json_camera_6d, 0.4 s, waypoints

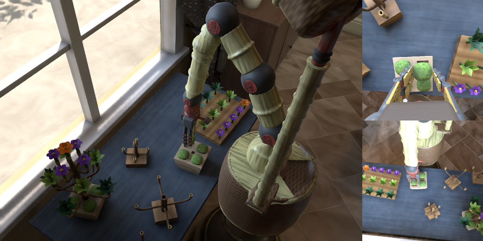R 44 84 1584, -2 66 75, 41 -68 61, 53. Base. Camera 1390, 3 -66 -75
{"arm": {"position": [0.044, 0.084, 1.584], "rotation": [-0.913, -0.317, 0.257, 0.407, -0.679, 0.611], "gripper": 0.053}, "base": [0.000, 0.000, 0.000]}

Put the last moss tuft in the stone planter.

{"arm": {"position": [0.044, 0.089, 1.596], "rotation": [-0.911, -0.348, 0.219, 0.409, -0.708, 0.576], "gripper": 0.050}, "base": [0.001, 0.000, 0.000]}
